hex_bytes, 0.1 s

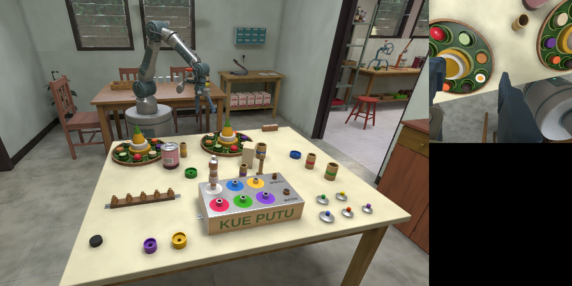R -95 449 1329, -9 100 2, -96 -9 26, 90. Base. Camera 694, 1 45 89, 100 -1 0

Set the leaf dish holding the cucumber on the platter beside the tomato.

8078037FC800800800000800800800
